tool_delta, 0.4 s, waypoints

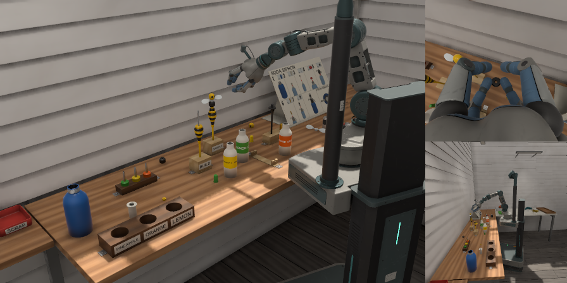R 81 567 1857, -66 65 38, 75 54 39, 32, tips 0 -25 158, 25 0 158, 0 26 158, -26 0 158. Base. Camera 859, -1 41 91, 100 3 0

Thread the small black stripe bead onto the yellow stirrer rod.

R440418500506494493485t500500500i500500500m500496499r504500498 B500500500
